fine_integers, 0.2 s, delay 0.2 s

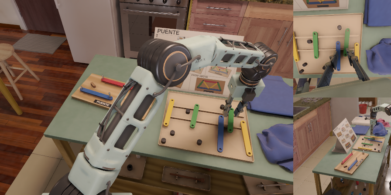R 412 -490 102, 7 0 -100, 2 -100 0, 34. Base. Camera -128 -148 748, 69 0 -72, 0 -100 0
41163,-48959,10150,31361,322,1136,3367,0,0,0

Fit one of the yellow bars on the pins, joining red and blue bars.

38112,-55075,8404,31315,-1813,1309,3367,-8,-5,0
